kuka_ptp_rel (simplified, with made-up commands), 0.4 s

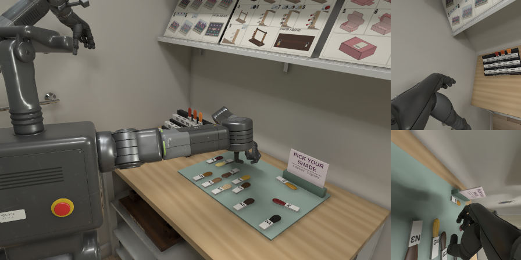R joints 64 96 -70 84 58 -109 84, 208 -708 76, -48 15 -87, -31 -95 0, 16, tips 17 25 106, 17 69 107, 6 44 74, -10 40 66, -22 39 60. L joints 136 -9 -69 39 88 -90 25, 511 -123 508, 7 -4 -100, -86 50 -8, 96, tips 15 12 123, 21 -106 124, 4 -106 125, -13 -107 122, -28 -104 102. Torso joints 223. Base. Camera -660 -179 650, 87 -30 -39, -31 -95 3

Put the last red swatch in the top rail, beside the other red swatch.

R: PTP_REL {A1 4.42, A2 3.10, A3 -5.65, A4 -6.67, A5 9.58, A6 -1.13, A7 19.54}
R: GRIP(16.6)
